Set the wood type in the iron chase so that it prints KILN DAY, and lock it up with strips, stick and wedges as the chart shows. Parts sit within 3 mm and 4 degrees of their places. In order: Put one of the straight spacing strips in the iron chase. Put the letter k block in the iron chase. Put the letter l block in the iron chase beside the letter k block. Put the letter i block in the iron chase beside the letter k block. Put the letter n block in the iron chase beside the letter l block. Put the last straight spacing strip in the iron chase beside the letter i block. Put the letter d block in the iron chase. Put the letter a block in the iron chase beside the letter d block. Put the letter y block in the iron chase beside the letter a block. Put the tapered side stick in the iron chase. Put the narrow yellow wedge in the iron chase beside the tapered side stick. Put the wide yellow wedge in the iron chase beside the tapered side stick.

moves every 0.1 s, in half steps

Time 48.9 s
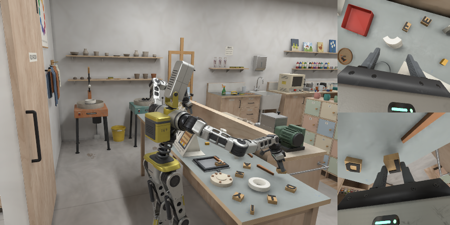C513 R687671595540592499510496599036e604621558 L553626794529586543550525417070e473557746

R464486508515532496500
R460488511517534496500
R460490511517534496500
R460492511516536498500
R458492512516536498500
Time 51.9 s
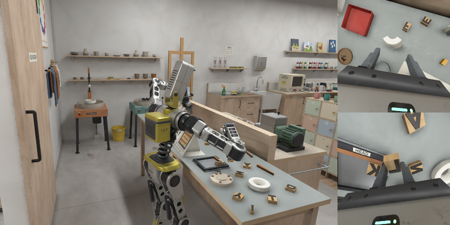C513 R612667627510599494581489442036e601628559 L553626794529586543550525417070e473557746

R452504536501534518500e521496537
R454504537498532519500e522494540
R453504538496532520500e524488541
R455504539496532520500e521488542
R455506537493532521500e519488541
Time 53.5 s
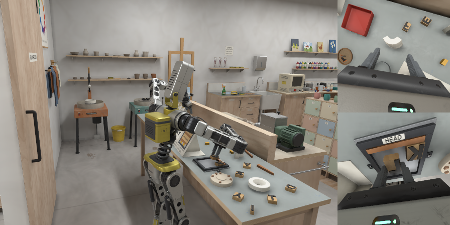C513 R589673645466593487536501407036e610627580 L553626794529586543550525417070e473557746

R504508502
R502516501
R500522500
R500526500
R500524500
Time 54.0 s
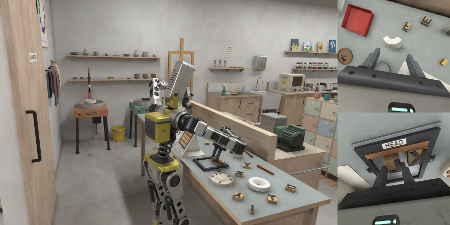C513 R589679646466593487537501407036e609629580 L553626794529586543550525417070e473557746

R504518502
R506510502
hold
hold
R500500500500500500510
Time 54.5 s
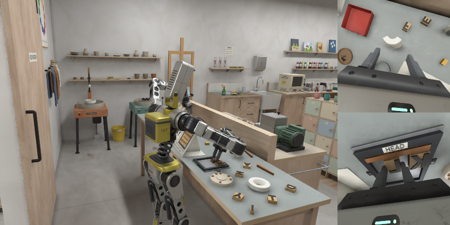C513 R590680646466593487536501407036e609629581 L553626794529586543550525417070e473557746

R500500500500500500505
hold
hold
R500496500
R500478500
R502458494
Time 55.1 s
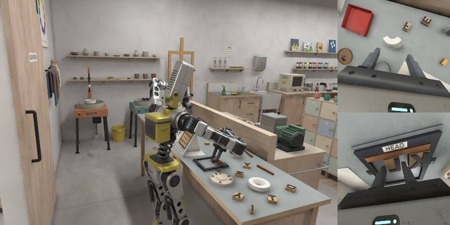C513 R590679646466593487536501407041e609629581 L553626794529586543550525417070e473557746

R512460472501502492500
R524474445502506481534
R532488420502508475500
R540496404504510471500
R539502395504510471500
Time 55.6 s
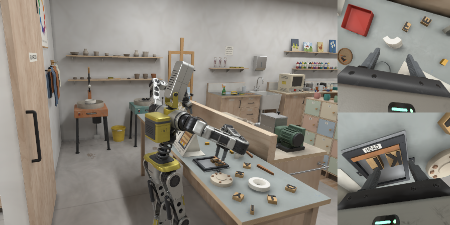C513 R596672630482598491531497405075e606621563 L553626794529586543550525417070e473557746

R536502393503512473500
R531502394501512472500
R531500394500512474500
R527500392502512475500
R526500391501514477500
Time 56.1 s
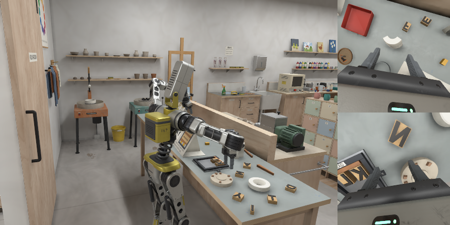C513 R605673602506600494519493402075e588603535 L553626794529586543550525417070e473557746

R522500390501514477500
R519498391502514479500
R516496389502516479500e400420470
R514496388502516481500e404434480
R512496387502516481500
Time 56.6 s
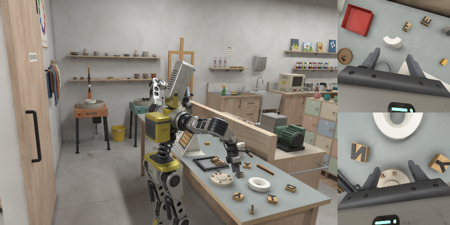C513 R610672572524597494504493400075e562581525 L553626794529586543550525417070e473557746

R509498388501518483500
R507498388501518483500
R505498389503518484500
R503498388502518486500
R501498387501520487500
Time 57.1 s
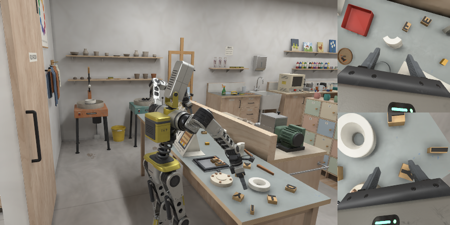C513 R612672542537592491487496401075e544571525 L553626794529586543550525417070e473557746

R501500387501520487500
R500502391501520487500
R498504399500518489500
R498508410500516491500
R498512434501512494500
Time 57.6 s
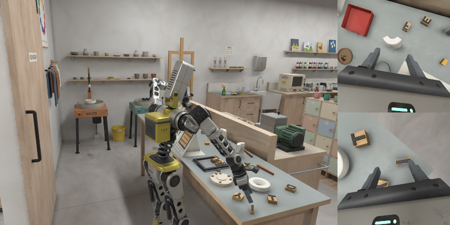C513 R612673514545588485470499405075e541569526 L553626794529586543550525417070e473557746

R500512459500508496500
R502508481498506499500
hold
R500500500500500500500
hold
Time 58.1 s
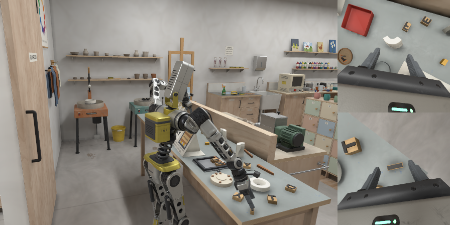C513 R612675509546587483466500406075e541571525 L553626794529586543550525417070e473557746

hold
R503518497
R508536497500498500500
R510536498
R505524498
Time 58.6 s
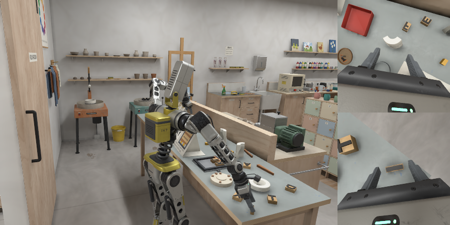C513 R613680508546587484467500406075e542577523 L553626794529586543550525417070e473557746

R503512499
hold
hold
R500500500500500500460
R500498500500500500460
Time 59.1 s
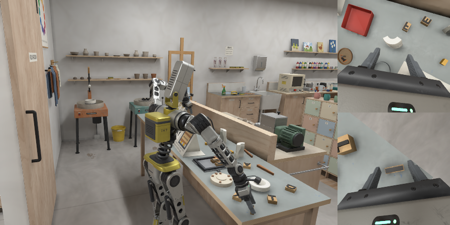C513 R614682508546587484467500406057e542578522 L553626794529586543550525417070e473557746

R500500500500500500460
R500500500500500500490
R498494499500500500490
R498464499500500500490
R500438500
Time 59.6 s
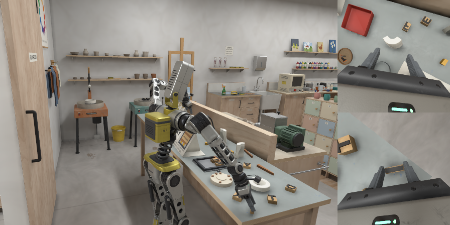C513 R613679508546587484467500406049e543575523 L553626794529586543550525417070e473557746

R500452500e524440526
hold
R502500501
hold
R500498504500498500500
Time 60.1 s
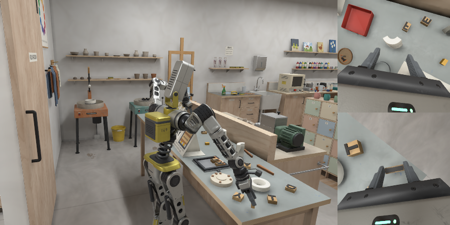C513 R613673508546588484467500406049e545567527 L553626794529586543550525417070e473557746

R507488525497490501500
R514478548495480502500
R519478572491472505500
R522484586491466505500
R523488593493464506500
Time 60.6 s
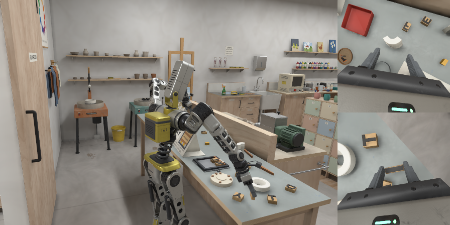C513 R617668522546588488486494401049e544566527 L553626794529586543550525417070e473557746

R518490593493464506500
R515490591492464508500
R515490591492464508500
R511492590495464507500
R509492589495464507500
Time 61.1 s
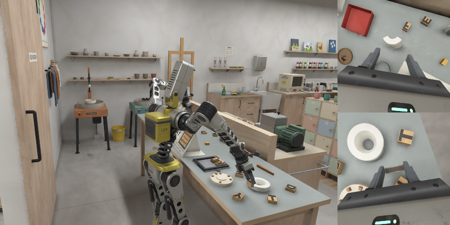C513 R621666547543590497520487403049e551565529 L553626794529586543550525417070e473557746

R506492587495464507500e537496510
R502494586495464507500
R501494583497462507500
R499494582497462507500
R495494583497464507500
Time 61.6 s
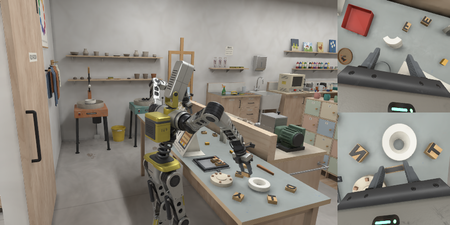C513 R622664569536593506552485416049e560565530 L553626794529586543550525417070e473557746

R491494581497464507500
R489496580499464506500
R488496578501464507500
R484498576501464507500
R481498574501462507500
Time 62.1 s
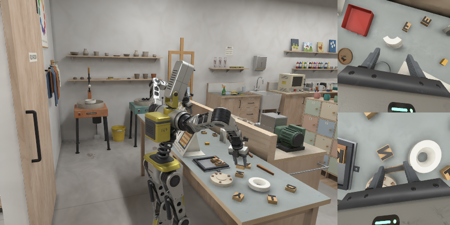C513 R618663591526595516578489438049e570572531 L553626794529586543550525417070e473557746

R479500574502462505500
R477500573502464505500
R473502571504464506500
R472504569506464507500
R471506566507464505500
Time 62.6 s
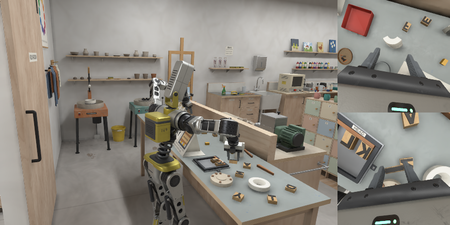C513 R612663610514596525595495468049e581587532 L553626794529586543550525417070e473557746

R469506565507464505500
R466506564509464504500
R465508561511464505500
R464512558511464505500
R462514558511466505500
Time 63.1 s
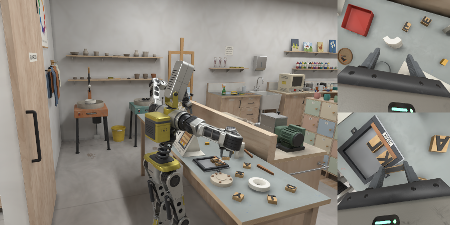C513 R603665626500594535600500501049e589607536 L553626794529586543550525417070e473557746

R461516555512466503500
R462520551513466501500
R466522544514468504500
R470524535512474503500
R479522524510480502500
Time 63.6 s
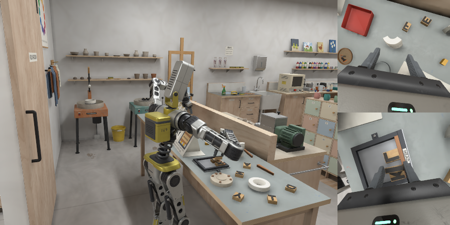C513 R593670639486589543595501530049e592622543 L553626794529586543550525417070e473557746

R488516512506488501500
R496510505504494500500
hold
hold
hold
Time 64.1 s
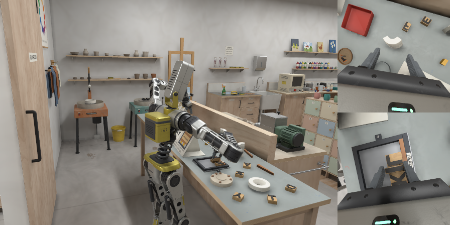C513 R592673641483587546593500536049e592624544 L553626794529586543550525417070e473557746

R500514500497500501500
R500526500
R500530500498500499500
R501524498
R504518502
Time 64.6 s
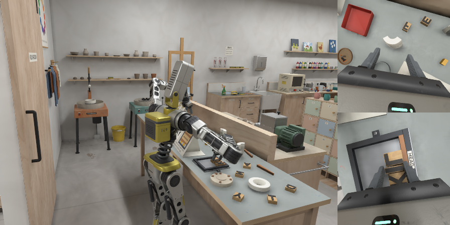C513 R592678640483588544593500536049e591626545 L553626794529586543550525417070e473557746

R506510502
R504504502
hold
hold
R500500500499500502510
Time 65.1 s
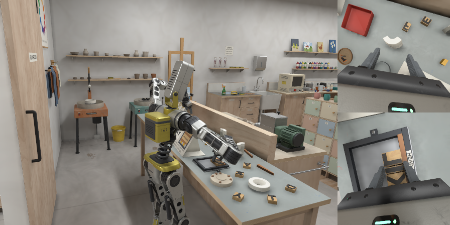C513 R592680641483588544593500536052e591627545 L553626794529586543550525417070e473557746

R500500500499500502505
R502500501500500500500
hold
R500488500
R500466500
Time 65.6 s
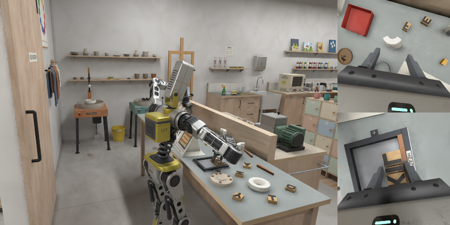C513 R593678641483588544593501536054e591627545 L553626794529586543550525417070e473557746

R506454487498506499500
R513460466494516498500
R526472446491526496520
R539480430491532496500
R548486425492536499500
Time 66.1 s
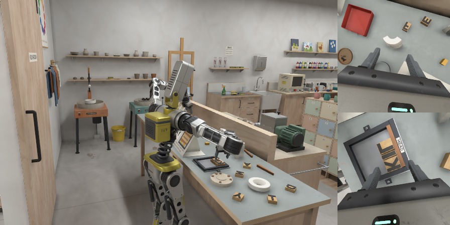C513 R599669628494591541599499516074e589610537 L553626794529586543550525417070e473557746

R554490425494538498500
R557496429496538498500
R556502431498538499500
R553508434501538498500
R549512436503538499500
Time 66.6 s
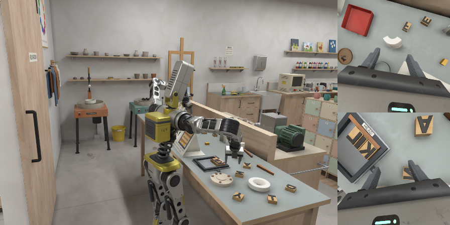C513 R614670610509592539598499481074e581584533 L553626794529586543550525417070e473557746

R545514441503536499500
R541516450504532500500
R531518463504526502500
R519520478504518502500
R508516491502510501500
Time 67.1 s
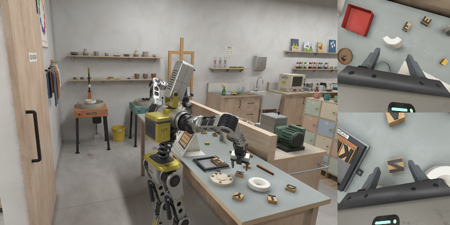C513 R622674600517590539591501459074e579580532 L553626794529586543550525417070e473557746

hold
R501500498500502500500
hold
R500500500
R501512503
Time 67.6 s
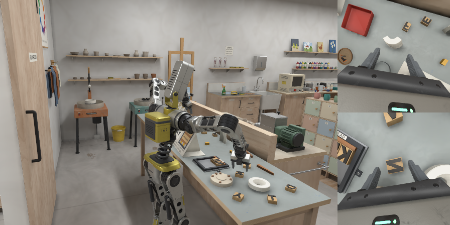C513 R622675600518590539590501456074e579580532 L553626794529586543550525417070e473557746

R504530506501500498500
R503538508
R504530506
R503518503
hold
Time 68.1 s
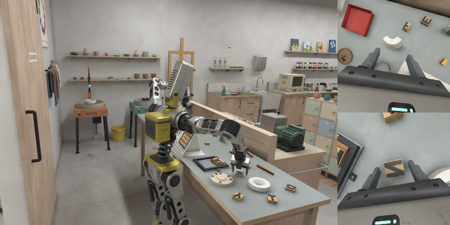C513 R623682601519590540590500456074e582587533 L553626794529586543550525417070e473557746

hold
hold
R500500500500500500460
R500500500500500500460
R500500500500500500460
R500500500500500500490
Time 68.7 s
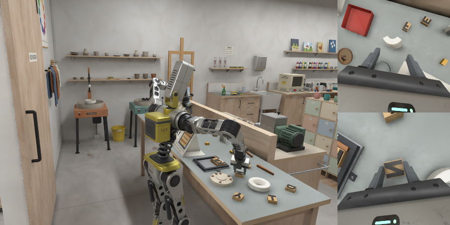C513 R623682601519590540590500456049e582587533 L553626794529586543550525417070e473557746

R500482500500500500490
R500448500500500500490
R500440500
R500466500
R500494500500500500500
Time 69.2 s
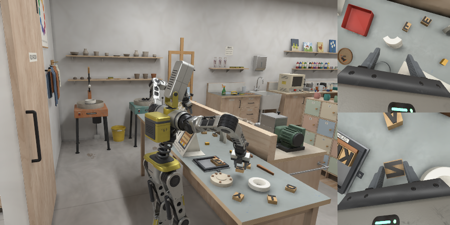C513 R623673601519590539590500456049e579580533 L553626794529586543550525417070e473557746

R500502500
hold
hold
hold
R489486519497492497500
